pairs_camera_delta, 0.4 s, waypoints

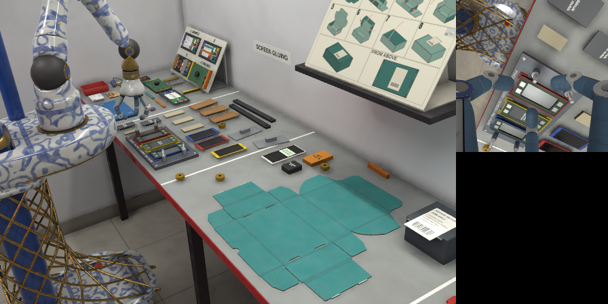R -346 -129 1837, 0 91 41, 87 -19 45, 53, tips 0 -34 135, 30 18 136, -30 17 136. Base. Camera 808, -7 -88 -47

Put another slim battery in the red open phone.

position x=-63 y=-27 z=+73 rotation rx=+3.0 ry=+0.6 rz=-3.6 grip=-1 thumb thumb_x=+0 thumb_y=+0 thumb_z=+0 index index_x=+0 index_y=+0 index_z=+0 middle middle_x=+0 middle_y=+0 middle_z=+0 | base forward=+0 left=+0 turn_left=+0.0
